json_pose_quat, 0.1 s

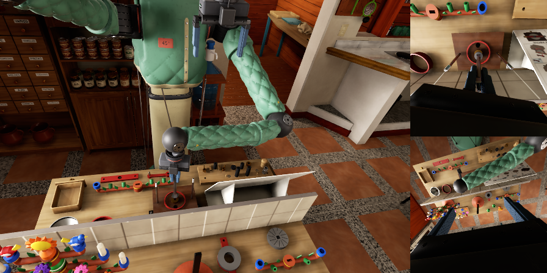R 639 57 743, 0 0 -100, 0 100 0, 110. L 633 -56 228, 0 0 -100, 26 97 0, 11. Base. Camera 1236 -127 975, -73 21 -65, 21 97 9
{"right": {"position": [0.639, 0.057, 0.743], "rotation": [0.001, 0.000, -1.000, 0.001], "gripper": 0.110}, "left": {"position": [0.633, -0.056, 0.228], "rotation": [0.001, -0.130, -0.992, -0.002], "gripper": 0.011}, "base": [0.000, 0.000, 0.000]}

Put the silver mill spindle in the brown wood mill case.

{"left": {"position": [0.633, -0.056, 0.222], "rotation": [0.001, -0.131, -0.991, -0.002], "gripper": 0.000}}
